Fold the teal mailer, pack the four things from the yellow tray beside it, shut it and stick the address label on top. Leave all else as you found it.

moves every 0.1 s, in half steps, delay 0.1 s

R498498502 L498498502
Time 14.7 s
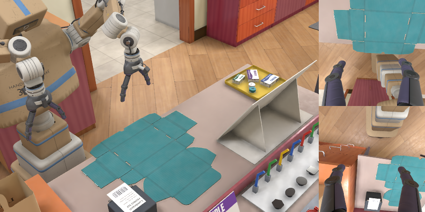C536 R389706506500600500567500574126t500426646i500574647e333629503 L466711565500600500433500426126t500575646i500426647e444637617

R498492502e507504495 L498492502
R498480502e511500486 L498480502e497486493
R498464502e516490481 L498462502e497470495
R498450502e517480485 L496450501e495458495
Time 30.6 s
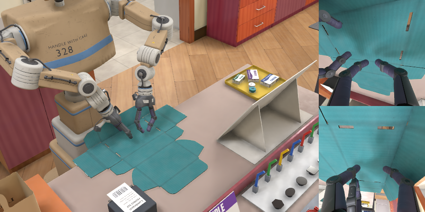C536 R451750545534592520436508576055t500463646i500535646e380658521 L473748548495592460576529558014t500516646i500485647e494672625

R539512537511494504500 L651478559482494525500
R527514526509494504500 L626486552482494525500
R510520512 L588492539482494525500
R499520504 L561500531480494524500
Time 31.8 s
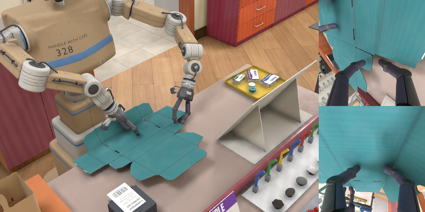C536 R458754553545588513434522572054t500464646i500535646e383663524 L508751562471573439557565551030t500524646i500477647e509681654

R498502500 L476496480478500526500
L474496480479500522500
L482496488487500514500
L491496496
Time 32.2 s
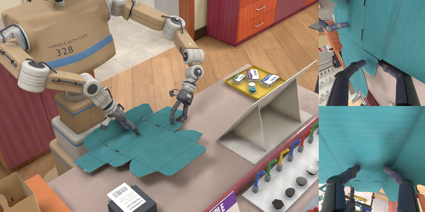C536 R458754553546588512434525571054t500464646i500535647e383663523 L504751558460559430545579541030t500524646i500477647e507687654

hold
hold
hold
Ri500502501 L492476500503498497500t500495500i500505500
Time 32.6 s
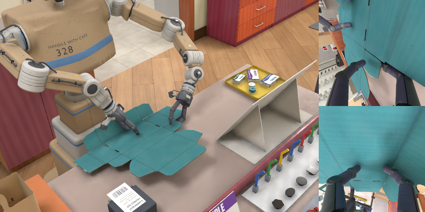C536 R458754553546588512434525571054t500464646i500535647e383663523 L503750557459557428543581539030t500524646i500477647e506688654

L484458497506498491500e514474513
R500504498503500503500t500499500e507500506 L479454493511498486500t500498500i500505500e516464503
R501506496510500508500 L477466493516500481500t500502500i500506500
R501506494516502514500 L474478486521500478500i500505500
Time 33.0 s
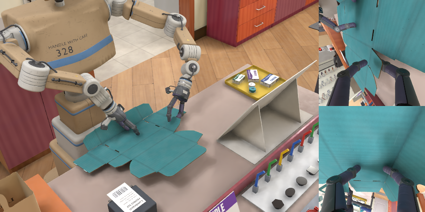C536 R458754553545588514434522572054t500464646i500535647e383663523 L501744557464563431548576544022t500521646i500482647e508684657

R501506494517502516500 L474486480523500476500i500506500
R501506496515500516500 L473492474526500475500i500506500
R501508496514500513500 L471496471527500471500i500506500
R498510498512500513500 L475502474527500469500i500506500
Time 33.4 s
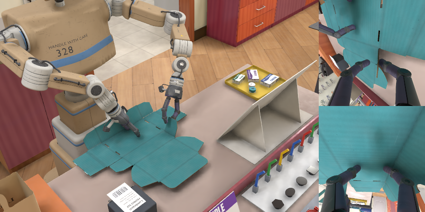C536 R459755552534590525432505574054t500465646i500536647e386663526 L496743552478580445561555557018t500524647i500490647e507675644

R498512498512498511500 L480502479527500471500i500506499
R496516499t500498500 L486500487524500474500t500495498i500505497
R496518501502500502500i500501500 L490500492519500479500t500487496i500513493
R493524503t500497501 L491500494516500483500t500480492i500522486
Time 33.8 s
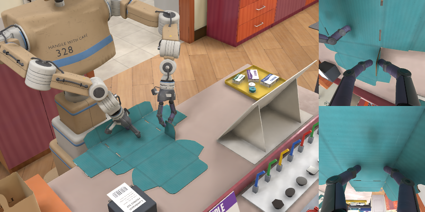C536 R459755552530590531432498573055t500465645i500537647e388665527 L494744549493590458569535563009t500522646i500496645e501670633

R493526503 L494500499513500488500t500479490i500525483
R493526503t500496502i500499501 L496498499508500493500t500482491i500522485
Rt500501501i500495500 Lt500481492i500523485
Rt500506500i500487499
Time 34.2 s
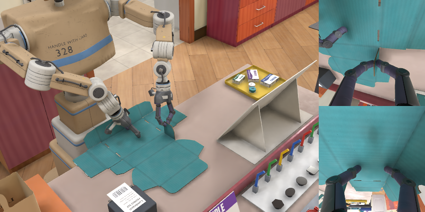C536 R459755552531590530432499573055t500466645i500538646e388665527 L493744549499593464571526565000t500516644i500501642e496668626

Rt500511499i500480497
Rt500510499i500481497
Rt500507500i500485499 L491496502500496500500
Rt500502501i500498501 L486494507500492502500
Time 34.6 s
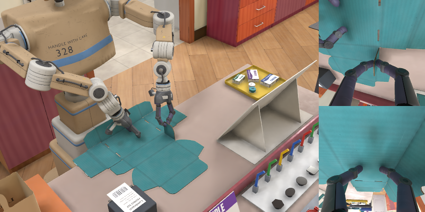C536 R460756551532590529432500574035t500471643i500523644e388665528 L493744549499593464571526566000t500516644i500501643e496667626

Rt500499502i500505502 L477494511501486504500
Rt500498502i500508502 L473496513501482504500
Rt500497502i500509502 L466498513503480507500
Rt500496502i500509502 L464502515503478507500
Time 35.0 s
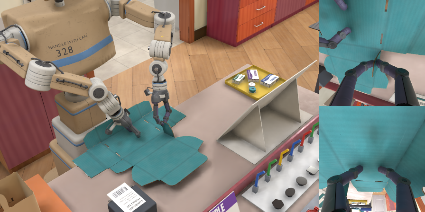C536 R460756551532590529432501573035t500472643i500523644e388665527 L489744551502594465562527574000t500516644i500501643e496668627

Rt500494502i500509502 L464508515503476507500
Ri500509503 L462512516502476509500i500525482
L464518515502474509500
Rt500493503i500510503 L466524513502474509500
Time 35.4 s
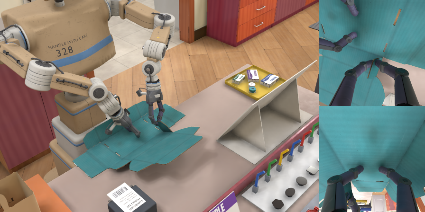C536 R460756551532590529432500573035t500472643i500524644e388665527 L484745553503594466549528582000t500514644i500499644e496670627

L469528510502474509500t500484493i500528480
L474530507502476509500
L479530504503476507500t500487495i500529479
L483528503503480507500
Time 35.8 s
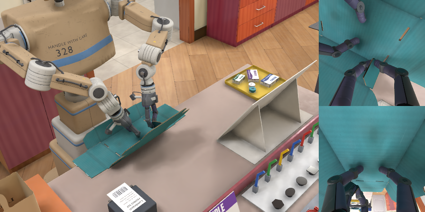C536 R460756551532590529432500573036t500472643i500524644e388665527 L479750554505595468533529590000t500512642i500498645e494674625

L489528504501488504500i500530478
L495530505
L497532503
L501530504
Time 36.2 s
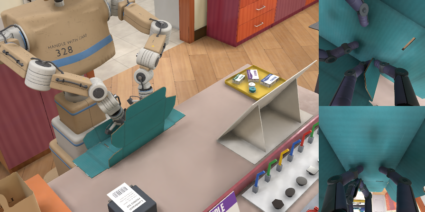C536 R460756551532590529432500573036t500471644i500524644e388665528 L477755554505595469526529592000t500512642i500499644e492678624

L503524503
Lt500486494i500527482e498504500
Rt500494502
hold
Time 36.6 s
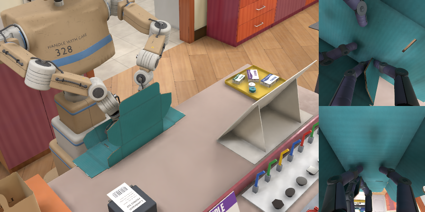C536 R459756552532590529432500573037t500471644i500525644e388665528 L477756554506595469526529592000t500510641i500498645e492678624

R491518504
R491492504501500504500t500493502i500511502
R489464502500500500500t500492502i500512502
R479456483497502497500t500494501i500509501
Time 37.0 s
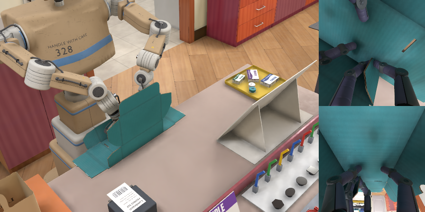C536 R458755552531591529432500573049t500466645i500532646e388665527 L478756554505595469526529592000t500510641i500497645e492677624

R456468458493502496500
R427482423492502498500
R404488394492502498500e406474441
R391492377492502498500e394474442
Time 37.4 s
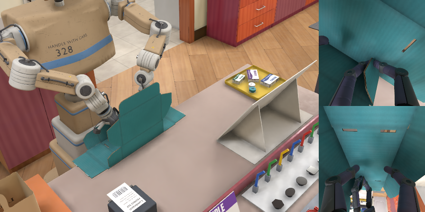C536 R445749538534591523433506574059t500462646i500538646e373657516 L478756554505595469526529592000t500510641i500497645e492677624

R392494375490502498500e395476455
R415496392492502498500
R444496408492502498500
R491498427494502499500
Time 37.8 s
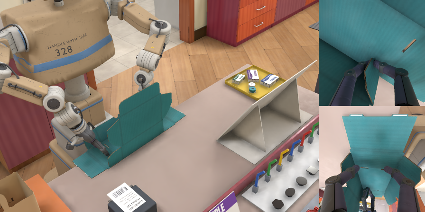C536 R428748514536591518435511575059t500462646i500538646e355654510 L478756554506595469526529592000t500510641i500497645e492677624

R531498449
R550498494498500502500
R543498536
R509498563
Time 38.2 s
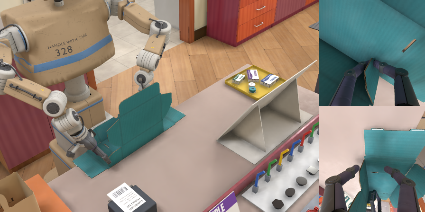C536 R435748511536592516435512575060t500461646i500538646e362655512 L478756554505595469526529592000t500510641i500497645e492677624

R479498569
R474498572
R490498574
R517498571t500502500
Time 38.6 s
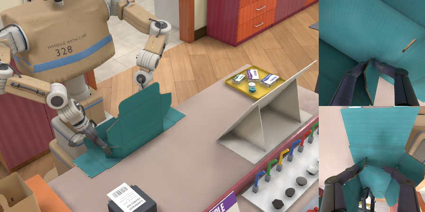C536 R432748523536592515435513575061t500460646i500538646e359655511 L478756554506595469526529592000t500510641i500497645e492677624

R542498562e551500519
R557498549t500503500e560500523
R563498532e560504525
R561498511
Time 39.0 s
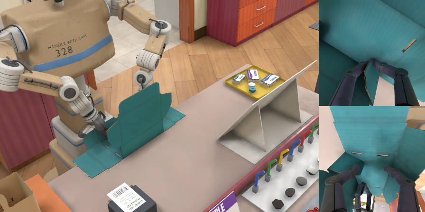C536 R442748535536592516435512575058t500463646i500538646e370655515 L478756554505595469526529592000t500510641i500497645e492678624

R551490499
R523452499t500499500
R493416505
R456426507t500498500
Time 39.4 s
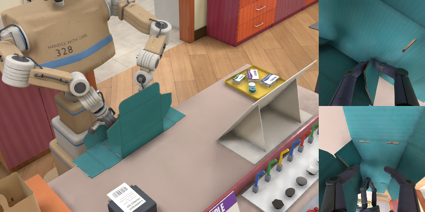C536 R448740535536592516435513575058t500463646i500538646e373651517 L478756554505595469526529592000t500510641i500497645e492677624

R423464506
R390490499
R368498494e388486468
R378498494e394490477
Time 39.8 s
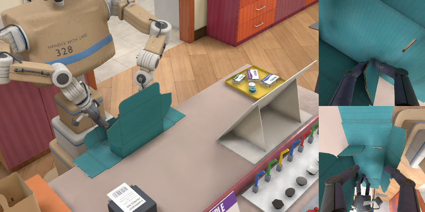C536 R431735535537592515435513575059t500462646i500538646e361647512 L478756554505595469526529592000t500510641i500497645e492677624

R407502496
R450524495
R485550495
R506564493
